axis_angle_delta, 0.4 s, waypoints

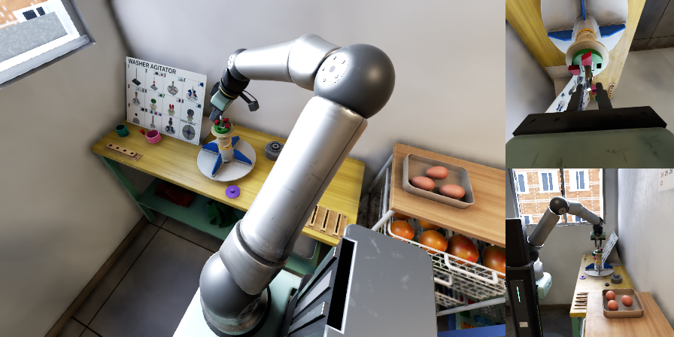R 331 -445 230, 49 0 -87, 0 100 1, 24. Camera -37 80 712, 25 -58 -77, -92 -40 0

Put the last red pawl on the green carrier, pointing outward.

position: 6.4 0.0 0.2; rotation: 0.03 -0.07 -1.00 2.7
